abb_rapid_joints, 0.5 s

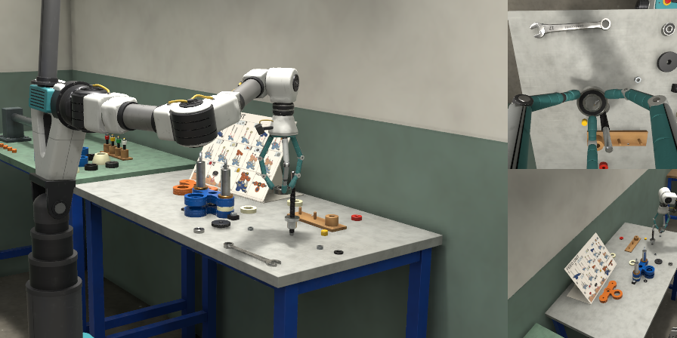R joints 95 82 -78 113 94 -101 -28, 486 -484 157, 1 0 -100, 49 87 0, 46, tips 0 -29 199, 25 15 199, -25 14 199. Torso joints 286. Base. Camera -815 -2115 644, 58 79 -21, 81 -59 1
MoveAbsJ [95.0,81.7,-77.7,113.5,94.0,-100.9,-28.3], vmax, fine, tool0;
g_MoveTo 45.5;
Set_thumb [0.0,-29.2,198.8];
Set_index [25.4,14.7,198.5];
Set_middle [-25.0,14.5,198.7];
Set_torso [285.6];
Set_base [0.0,0.0,0.0];

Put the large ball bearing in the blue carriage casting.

MoveAbsJ [103.8,75.6,-76.6,120.7,102.9,-107.6,-13.2], vmax, fine, tool0;
g_MoveTo 30.5;
Set_thumb [0.0,-19.8,197.0];
Set_index [12.5,6.9,195.2];
Set_middle [-12.6,7.3,195.5];
Set_base [-0.1,0.0,0.0];
